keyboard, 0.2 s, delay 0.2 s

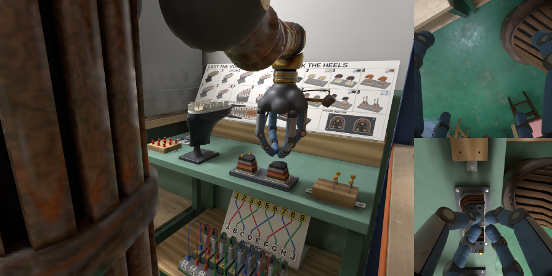R 198 211 638, 0 100 0, -99 0 -13, 17, tips 0 -18 179, 18 0 179, 0 19 178, -18 0 179. L -452 44 812, 0 100 0, 95 0 -30, 195, tips 0 110 179, 110 0 179, 0 -110 179, -110 0 179. Base. Camera 321, 0 27 96, 100 0 0

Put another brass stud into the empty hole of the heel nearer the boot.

R> d43 f4 s31
